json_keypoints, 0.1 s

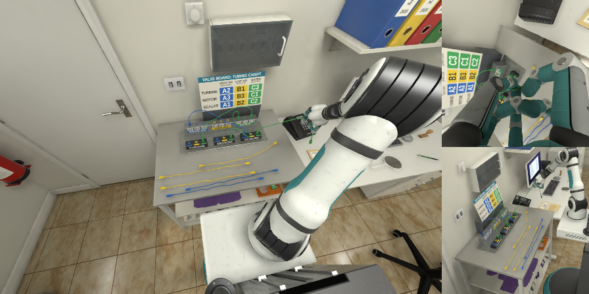R 533 -382 1143, 63 1 -78, -67 52 -53, 9, tips 0 -7 146, 26 -8 108, 16 21 108, -1 3 142, 20 7 93. Base. Camera 14 170 1732, 58 -12 -81, -20 -98 0
{"arm": {"points": [457.8, -382.7, 1235.9, 542.8, -389.4, 1150.3, 523.7, -374.3, 1134.9], "thumb": [0.0, -7.0, 145.8], "index": [25.9, -8.4, 108.4], "middle": [16.1, 21.4, 107.8], "ring": [-0.9, 3.3, 141.7], "little": [20.3, 6.8, 92.9]}, "base": [0.0, 0.0, 0.000]}

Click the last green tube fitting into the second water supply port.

{"arm": {"points": [421.9, -349.7, 1232.9, 502.7, -360.0, 1143.8, 486.2, -342.4, 1131.0], "thumb": [0.0, -3.4, 144.0], "index": [26.0, -8.2, 108.5], "middle": [16.1, 21.5, 107.7], "ring": [1.9, -3.7, 136.2], "little": [19.9, 6.5, 93.7]}, "base": [0.0, 0.1, 0.000]}
